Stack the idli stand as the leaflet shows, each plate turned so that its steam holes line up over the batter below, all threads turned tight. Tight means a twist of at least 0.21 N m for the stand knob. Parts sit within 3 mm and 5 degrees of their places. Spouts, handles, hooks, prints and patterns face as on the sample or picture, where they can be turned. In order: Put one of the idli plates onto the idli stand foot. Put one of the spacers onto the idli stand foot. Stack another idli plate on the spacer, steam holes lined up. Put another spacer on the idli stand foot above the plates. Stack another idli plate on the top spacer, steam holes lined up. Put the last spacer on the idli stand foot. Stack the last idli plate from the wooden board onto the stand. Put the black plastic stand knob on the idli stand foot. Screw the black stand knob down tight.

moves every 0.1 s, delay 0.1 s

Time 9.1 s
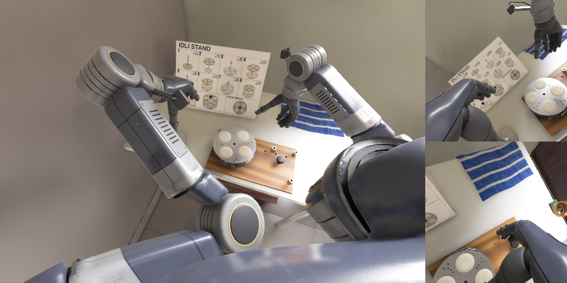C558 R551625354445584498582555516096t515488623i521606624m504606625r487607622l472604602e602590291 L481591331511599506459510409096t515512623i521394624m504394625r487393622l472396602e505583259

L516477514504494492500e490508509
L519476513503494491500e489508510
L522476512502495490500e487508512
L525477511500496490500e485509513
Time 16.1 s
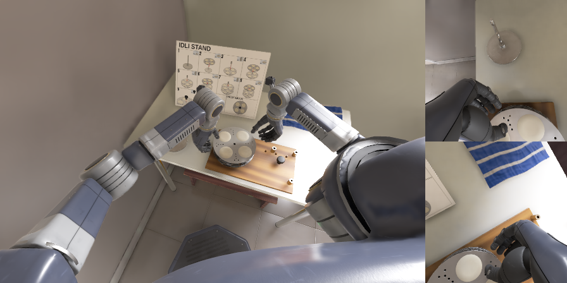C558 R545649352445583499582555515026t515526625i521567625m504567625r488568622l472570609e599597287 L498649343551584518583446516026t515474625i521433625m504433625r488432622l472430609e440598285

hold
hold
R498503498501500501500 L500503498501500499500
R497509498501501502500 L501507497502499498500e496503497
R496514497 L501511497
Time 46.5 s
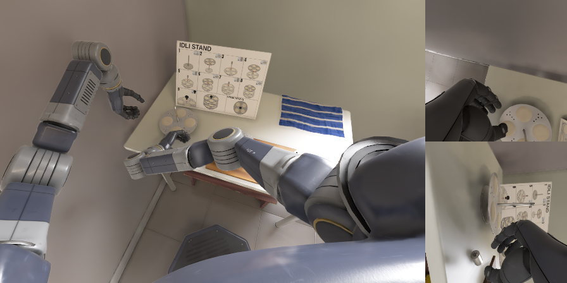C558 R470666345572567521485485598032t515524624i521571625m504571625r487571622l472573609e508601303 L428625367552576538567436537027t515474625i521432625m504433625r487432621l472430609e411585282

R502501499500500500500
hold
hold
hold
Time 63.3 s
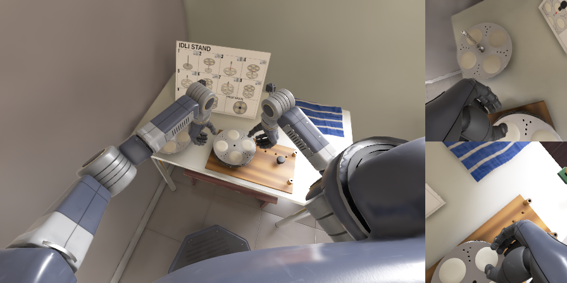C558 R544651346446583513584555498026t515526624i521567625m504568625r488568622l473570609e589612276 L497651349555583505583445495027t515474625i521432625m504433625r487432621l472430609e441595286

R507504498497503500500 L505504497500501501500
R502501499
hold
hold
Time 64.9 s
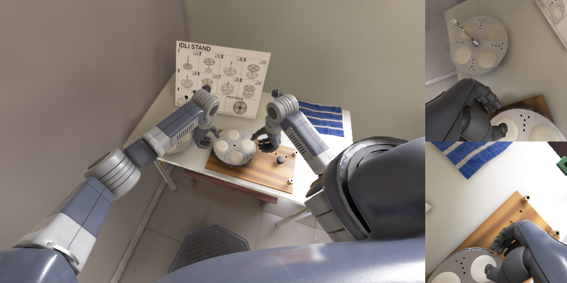C558 R545657346445582514583556494026t515526624i521567625m504568625r488568622l473570609e588615273 L499655349556582506583444494027t515474625i521432625m504433625r487432621l472430609e442597285

R498514499e497502498 L505509498
R498508499e498502499 L508505499
R499503499 L510502498
L509499498
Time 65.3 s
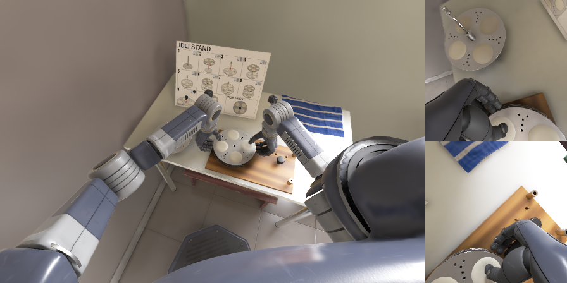C558 R544662346445582515583556494026t515526624i521567625m504568625r488568622l473570609e587615272 L502659349556583506583444494027t515474625i521432625m504433625r487432621l472430609e445597285

R499498498 L506499498
R499494498 L498499499
R499490499 L491499499
R496491500 L488501499
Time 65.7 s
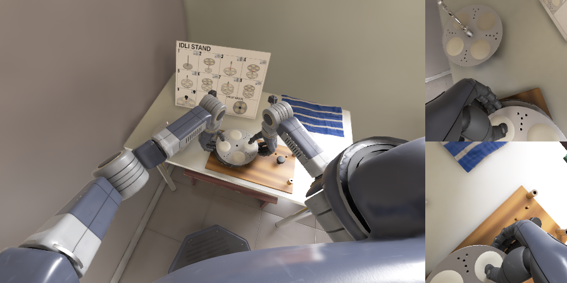C558 R544661346445582515583556494026t515526624i521568625m504568625r488568622l473570609e587615273 L503659349556583506583444494027t515474625i521432625m504433625r487432621l472430609e445598285

R493495499 L490503499
R490498499i500499500 L494507500
R488500500 L498509499
R486501500i500498500 L500506499
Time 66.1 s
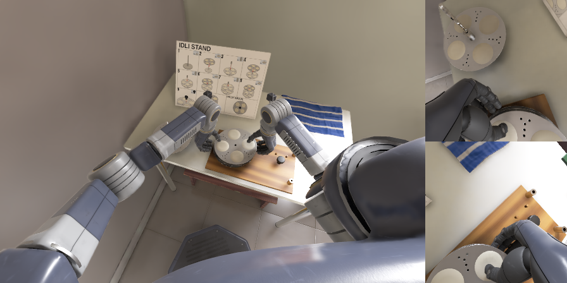C558 R541659346445582515583556494027t515526624i521568625m504568625r488568622l473570609e586616275 L500662349556582506583444494027t515474625i521432625m504433625r487432621l472430609e444599284

R486500500 L500500499
R491499499500499502500 L499493499500501498500
R496497499499499504500 L498488499499501496500e492496503
R500491499500499506500i500498500e504498498 L498485499499501494500i501501500
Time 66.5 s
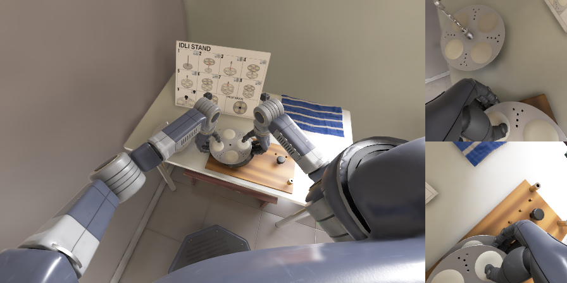C558 R536660346444581514582558494026t515526624i521568626m504568625r488569622l473570609e584616276 L500661349558581505582442494027t515474625i521432625m504432626r487432621l472430609e442598284

R501487499500499508500e505498495 L498484499499501492500
R502486498501500508500r499499500e504499494 L498485498499500491500
R502487498501500507500i500498499 L497487498499500493500i500501500m500502499
R501492499500500504500 L498492499500500496500
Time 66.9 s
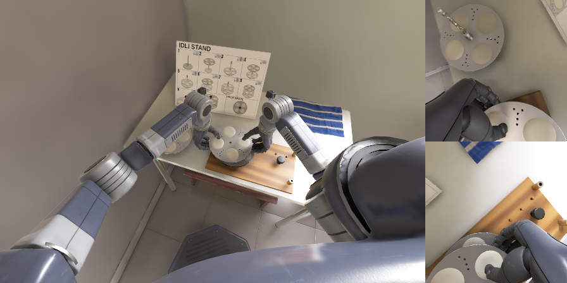C558 R537655346435575514575566495026t515526624i521567626m504568625r487568622l473570609e586616273 L500655349567574504575434495027t515474625i521433625m504431626r487431621l472430609e437599283

R501496499r500499499
Lr500501500
Rr501499499 Lm500502499
Ri499500500
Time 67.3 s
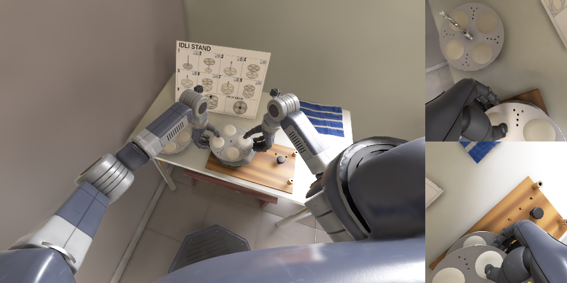C558 R537653346433573514573568494026t515526624i521566625m504568625r487568621l473570609e586616273 L500653349568573504573432494027t515474625i521433625m504432625r487432621l472430609e437599283

R498498499 L498498498
R494494501500499500500r500499500 L494493498500499500500
R489488503500497500500 L489487499500497500500
R481479507500494500500i501500500 L480478499500494500500
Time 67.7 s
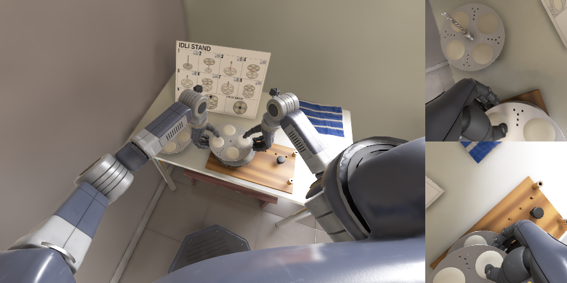C558 R535652347433573513573568495026t515526624i520567625m504568626r488568621l473570609e586615277 L498652349568573505573432495027t515474625i521433625m504432625r487432621l472430609e435599283

R473470510500492500500r500499500 L473470499500492499500
R468465512500491500500e497479544 L468465499499491499500
R467465513500490500500 L467465498499490500500i499500500
R468471513500490500500i500499500r500499500 L469472498500490500500
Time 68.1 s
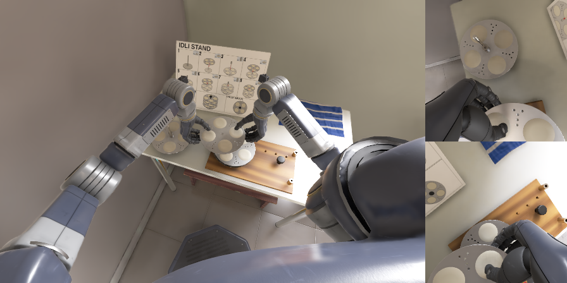C558 R524639352432573504573568504027t515526624i521568625m504568626r487568621l473570609e585607294 L486639349568573513573432505027t515474625i521433625m504433625r487432621l472430609e427598281

R468480512500491500500 L470481499500491500500
R467490512500490501500 L470490498499491500500e485499495
R466497513500490501500r500499500 L469496498499490500500m500502500e484501493
R463500514500490500500 L467500499500489500500
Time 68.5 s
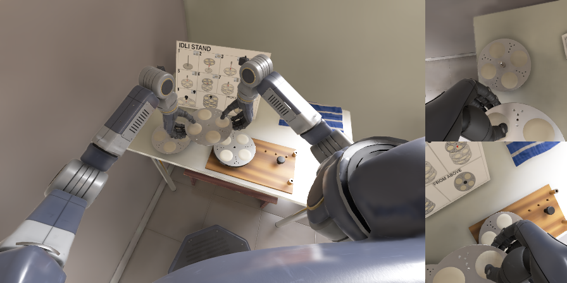C558 R510632358432573493572568515027t515526624i521568625m504568626r487568622l473570609e577601307 L473632349565573522571432516027t515474625i520432626m504433625r487432621l472430609e420599278

R461500514500489500500 L466501499500489500500i501500500
R460500514500488500500m500499500e471482526 L466500498499489500500
R460500514500489500500e469481524 L466500498499489500500
R460500514500489500500e465482521 L467500499500489500500
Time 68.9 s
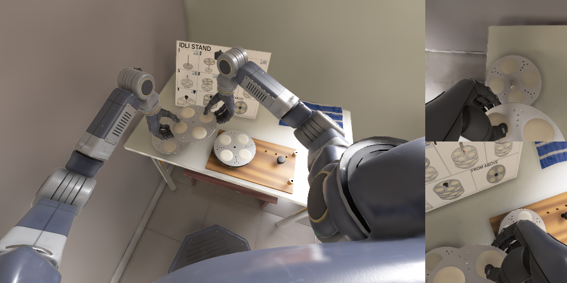C558 R493633364434573481568568526027t515526624i521568626m504568626r487568622l473570609e564594318 L459633350560573532567432528027t515474625i521432626m504433625r487432621l472430609e415601274

R460500513500489500500r501500500e462483519 L467501499500489500500
R461500513500489500500 L469501499499489500500r500500501
R463501512500490500500m499499499 L471502499499489500500
R470504509500492500500 L476504499500492500500
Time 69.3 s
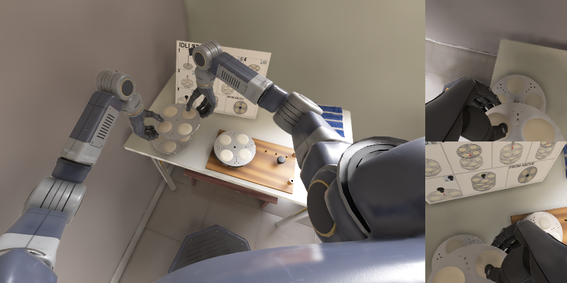C558 R476633370439573470563568537026t515526624i521568626m504568626r488568622l473570609e548586325 L444633350554573541562432540027t515474625i521432626m504433625r487432622l472430609e411602270

R478507506500495500500 L482507499500494500500r500500499
R487508503501497500500i499498500r499500500 L489507500
R494507501 L495507500
R499505500m501499500 L499505499
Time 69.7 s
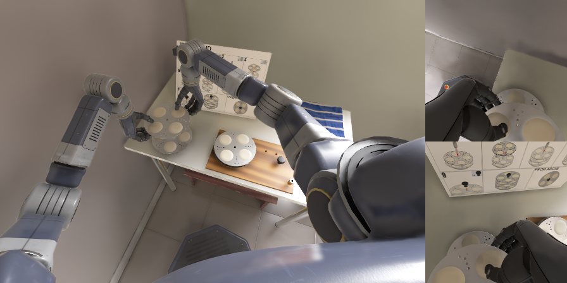C558 R467637372441573465560568541026t515526624i521567626m503568625r488568622l473570609e540584326 L437636351551573545558432544027t515474625i521432626m504433625r487432621l472430609e410603268

R500503499 L500503499r500501500
Ri500499499
hold
Ri501499499
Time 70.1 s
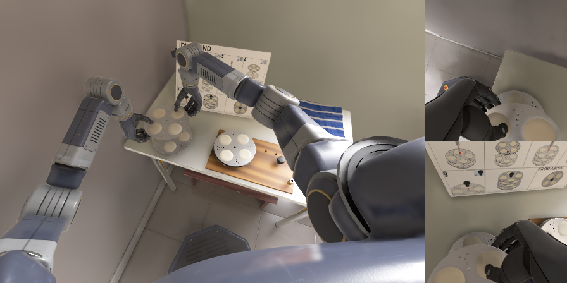C558 R467638373441573466560568541026t515526624i520567625m504568625r487568622l473570609e539585325 L437638351551573545559432544027t515474625i521432626m504433625r487432621l472430609e410604267

Lm499501499r500501500
hold
Ri500499500 L500499499
R501500499m500498500 L500500499e498497501
R501502499 L500502499500499500500m501502500e498497501
R500504498 L500504498
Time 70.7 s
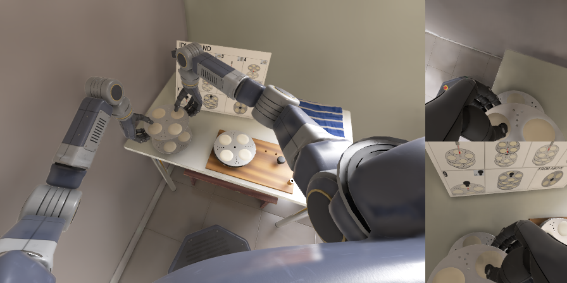C558 R467639373441573466560568541026t515526624i521567625m504567625r487568622l473570609e539585325 L437638351551573545559432544027t515474625i521432626m503433625r487432622l472430609e409603267

R500507498 L501507498500500500500
R501511499 L501511499
R501518499 L501518499
R500524499m500499499 L500525499r501501500
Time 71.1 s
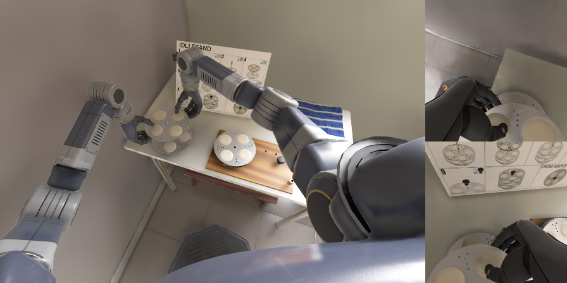C558 R467643373441573466560568541026t515526624i521567625m504567626r487568622l473570609e538587324 L437643351551573545558432544027t515474625i521432626m504433625r487432622l472430609e410605266

R500528498i499500500 L500528499
R500527498500501500500 L500527499
R501522498 L501523499r500501500
R501516499m499499500 L501517499
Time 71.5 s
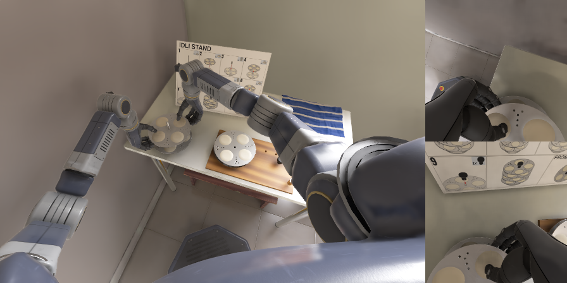C558 R467655373441573466561568541026t515526624i520567625m504567625r487568622l473570609e536591322 L436655351551573545558432544027t515474625i521432626m504433625r488432622l472430609e413609264

R501509499 L500509498m500501499
R501503499i500499501 L499503498
R504501501i501500500m501500500e499495502 L496501496m500499500
R508500504m501501500 L493500493r499499500
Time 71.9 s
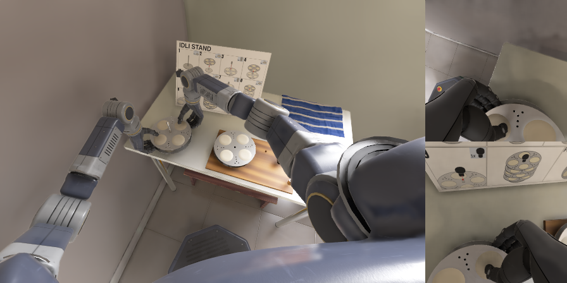C558 R467659373441573466561568541025t515526624i520567626m503566625r487568622l473570609e535591322 L436659351551573545558432544026t515474625i521432626m504434625r488433622l472430609e413610263

R512499507 L489500491e492500493
R513499508 L488500490
R509499505 L492499493
R504499501
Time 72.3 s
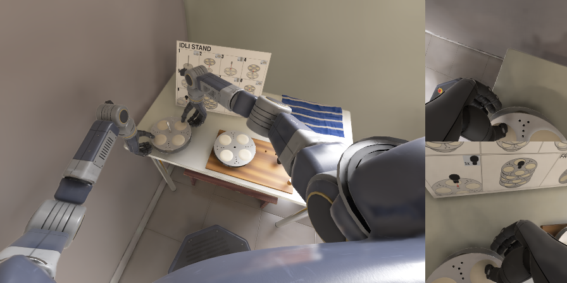C558 R472659376441573466561568541026t515526624i521567625m504567625r487568622l473570609e536590323 L432659347551573545558432544027t515474625i521432626m504433625r487432622l472430609e411610259

L500499499
hold
hold
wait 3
R502499498 L501499499
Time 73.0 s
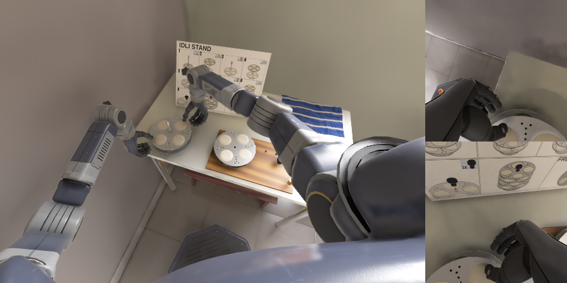C558 R472659377441573466561568541026t515526624i521567625m504567625r487568622l473570609e536590323 L431659347551573545558432544027t515474625i521432626m504433625r487432622l472430609e411610259

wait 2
L501500499
hold
R501498499t500498500i500503500m500502500r500502500l500503500 L500499499
R505496501500499500500 L500495498
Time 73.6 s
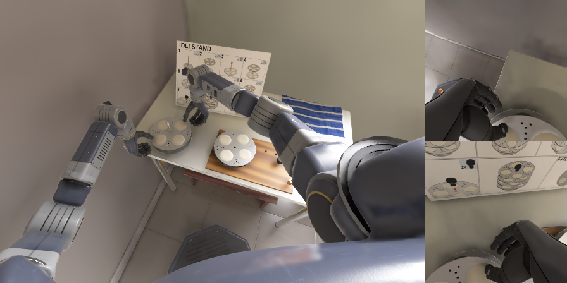C558 R472659376441573466561568541026t515526624i521567625m504567625r487568622l473570609e537590323 L432659347551573545558432544027t515474625i521432626m504433625r487432622l472430609e411610259

R510493503500498501500m500502500 L500491497501499499500
R517492501502495502500t500499500 L500484495502497498500
R524492496503491503500 L500479493503496498500
R528495488504487505500 L499475492504496498500
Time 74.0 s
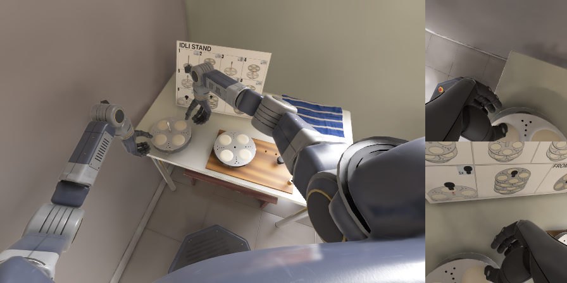C558 R478657377441573464557569545031t515524624i521570625m504570625r487570622l473573609e545592322 L431654346551571548556430545027t515474625i521432626m504433625r487432622l472430609e410611257

R528497482505484506500 L499474492503495497500
R528498480505483507500 L499474492503495497500
R527499480505482507500e536514482 L499474492503496497500
R527499480505482507500e533512481 L499474493504496497500e495499497
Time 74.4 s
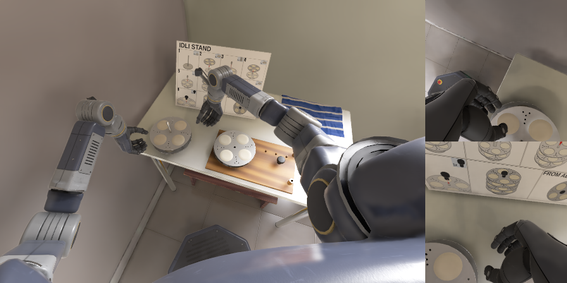C558 R490656370444570456538569562031t515524624i521570625m504570625r487570622l473573609e562599315 L431643343550567555550426545027t515474625i521432626m504433625r487432622l472430609e409613254

R527498480505483507500e529512479 L499474493504495497500e495498497
R527498480505483506500e526511478 L499477493503496498500
R527499480505482506500e523510478 L500482494502497498500
R527499480505482507500e521509478 L500489497
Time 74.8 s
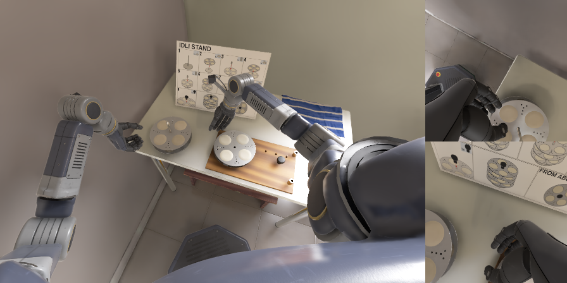C558 R502655361450569447513566574031t515524624i521570625m504570625r487570622l473573609e575605305 L430632341549562561544422544027t515474625i521432626m504433625r487432622l472430609e407612253

R527499481505483507500 L500495498
R527498481505483506500
R527498480505482506500
R527498479505482507500
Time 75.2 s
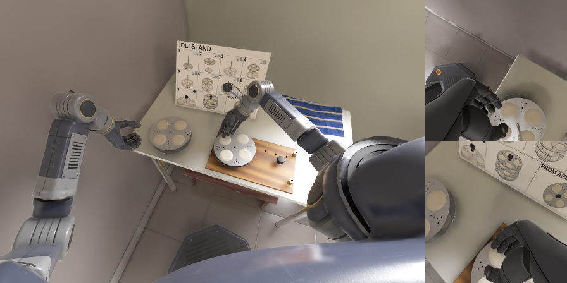C558 R514654353458569441487560579031t515524624i521570625m504570625r487570622l473573609e583608295 L430630340549562562543421544027t515474625i521432626m504433625r487432622l472430609e407612253

R527498480506482507500
R527498480506482506500e512502482
R527499480505483506500e512500483
R527499480505483506500
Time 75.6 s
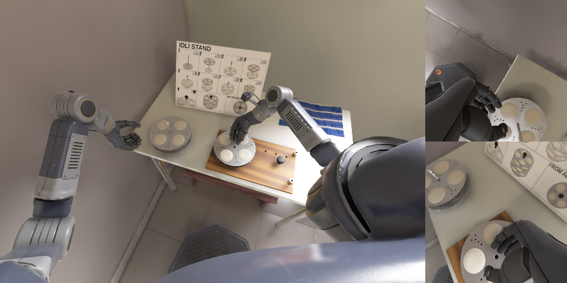C558 R526654345467571437460550577031t515524624i521570625m504570625r487570622l473573609e588610285 L430630340549562562543421544027t515474625i521432626m504433625r487432622l472430609e407612253

R526498479505482507500
R526498479505482507500
R527498480505482506500
R527498479505482506500
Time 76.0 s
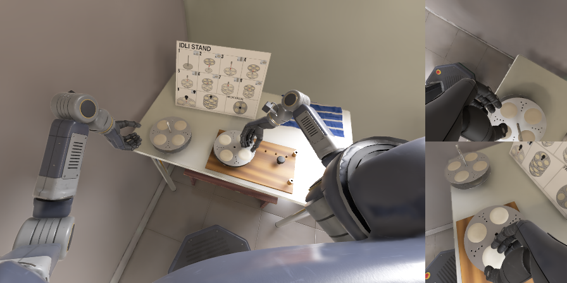C558 R538654336477573435437539567031t515524624i521570625m504570625r487570622l473573609e591611278 L430630341549562562543421544027t515474625i521432626m504433625r487432622l472430609e407612253

R527498479505483506500
R526498479505483507500e509495490
R526498480505482507500
R527498480505482506500
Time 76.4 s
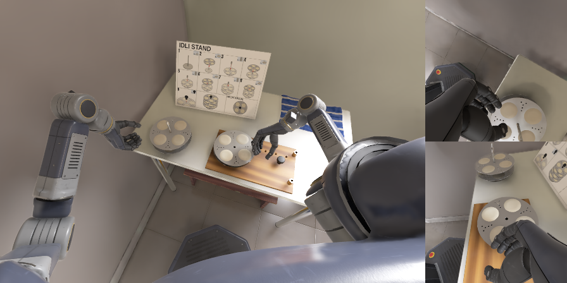C558 R550653327486576437418527550031t515524624i521570625m504570625r487570622l473573609e595609273 L430631341549562562543421544027t515474625i521432626m504433625r487432622l472430609e407612253

R527498479505483506500
R527498479506483507500
R527498479506482507500e510493492
R526499479505482506500e515486494
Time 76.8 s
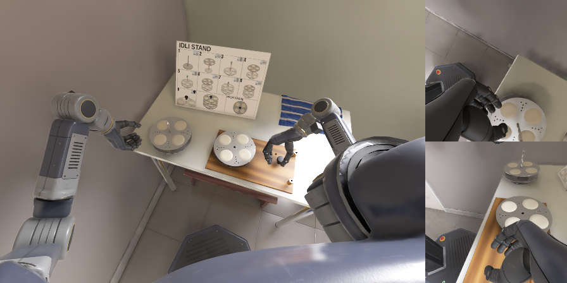C558 R562653319494581441405514529031t515524624i521570625m504570625r487570622l473573609e598607268 L430631341549562562543421544027t515474625i521432626m504433625r487432622l472430609e407612253

R525501480505483506500e519480495
R524506481505483506500e519478497
R521511483505484506500e516479499
R516511487504487505500e510485501
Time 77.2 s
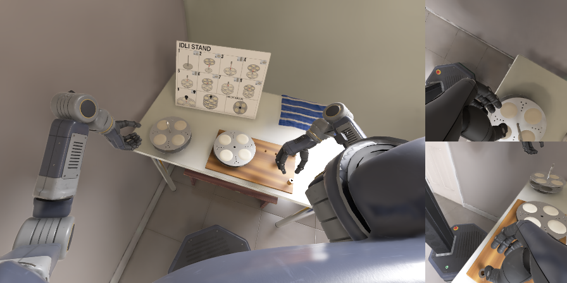C558 R573655311502585447400504504031t515524624i521570625m504570625r487570622l473573609e606598266 L430630341549562562543421544027t515474625i521432626m504433625r487432622l472430609e407612253

R510509491503491503500e505492502
R504505495e502497502
R501501498e501499502
R500499499500500500500
